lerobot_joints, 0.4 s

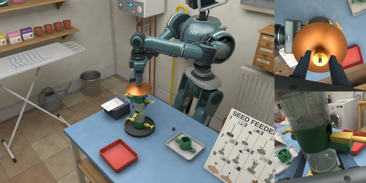R joints 62 -7 -77 53 -51 18 -74, 547 270 1048, 25 95 -17, 97 -26 0, 57. L joints 110 39 -98 72 -77 100 -166, 546 268 1191, 0 0 -100, 32 95 0, 38. Torso joints 484. Base. Camera 911 1218 1788, -29 -79 -54, -93 36 -2
{"right_j1.pos": 61.6, "right_j2.pos": -7.2, "right_j3.pos": -76.5, "right_j4.pos": 52.5, "right_j5.pos": -50.6, "right_j6.pos": 18.1, "right_j7.pos": -73.9, "right_grip.pos": 51, "left_j1.pos": 110.4, "left_j2.pos": 39.4, "left_j3.pos": -97.9, "left_j4.pos": 72.0, "left_j5.pos": -76.8, "left_j6.pos": 99.9, "left_j7.pos": -165.8, "left_grip.pos": 35, "t1.pos": 483.8, "forward.pos": 0.0, "left.pos": 0.0, "turn_left.pos": 0.0}

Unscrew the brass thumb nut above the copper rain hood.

{"right_j1.pos": 61.6, "right_j2.pos": -7.1, "right_j3.pos": -76.5, "right_j4.pos": 52.8, "right_j5.pos": -50.6, "right_j6.pos": 18.0, "right_j7.pos": -73.9, "right_grip.pos": 44, "left_j1.pos": 110.4, "left_j2.pos": 39.3, "left_j3.pos": -97.9, "left_j4.pos": 72.1, "left_j5.pos": -76.7, "left_j6.pos": 99.9, "left_j7.pos": -165.7, "left_grip.pos": 19, "t1.pos": 483.8, "forward.pos": 0.0, "left.pos": 0.0, "turn_left.pos": 0.0}
